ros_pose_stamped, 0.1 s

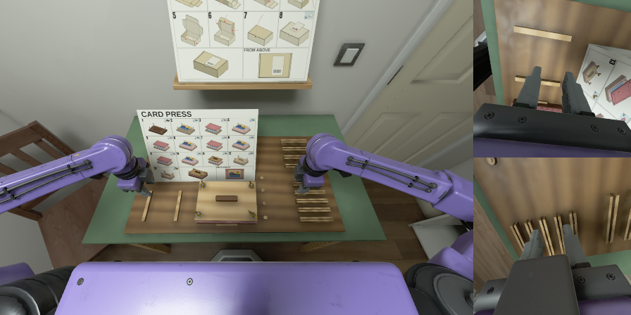R 378 -223 126, 1 0 -100, 100 -2 1, 34. L 364 306 130, 0 0 -100, 100 -2 0, 34. Base. Head 0 57. Camera 119 1 704, 54 0 -84, 0 -100 0
right_pose: {position: {x: 0.3778, y: -0.2233, z: 0.1258}, orientation: {x: 0.712, y: 0.702, z: 0.003, w: 0.002}}
right_gripper: {position: 0.0344}
left_pose: {position: {x: 0.3645, y: 0.3057, z: 0.1303}, orientation: {x: -0.713, y: -0.701, z: 0.002, w: 0.000}}
left_gripper: {position: 0.0340}
base: {forward: 0.0000, left: 0.0000, turn_left: 0.000}
head: {pan: 0.001, tilt: 1.000}

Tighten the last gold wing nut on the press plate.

right_pose: {position: {x: 0.3782, y: -0.2237, z: 0.1255}, orientation: {x: 0.713, y: 0.702, z: 0.003, w: 0.002}}
left_pose: {position: {x: 0.3683, y: 0.3130, z: 0.1308}, orientation: {x: -0.706, y: -0.709, z: 0.000, w: 0.001}}
